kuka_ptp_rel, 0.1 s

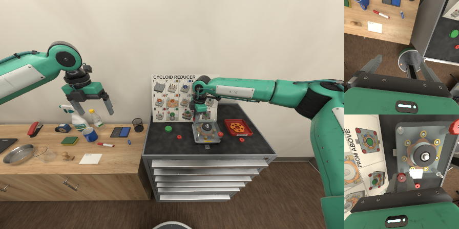R joints 100 32 -103 93 -82 81 -40, 625 -141 89, 0 1 -100, -99 -15 0, 23. L joints 102 59 -80 112 104 -106 55, 509 305 237, 0 0 -100, 0 -100 0, 110. Torso joints 691. Base. Camera 140 -1 531, 76 -1 -64, -1 -100 0

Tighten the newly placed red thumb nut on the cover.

R: PTP_REL {A1 0.50, A2 -0.08, A3 -0.75, A4 -0.05, A5 0.58, A6 -0.68, A7 12.64}
R: GRIP(12.0)
L: PTP_REL {A1 -0.01, A2 -0.03, A3 -0.01, A4 -0.05, A5 -0.01, A6 0.00, A7 -0.02}
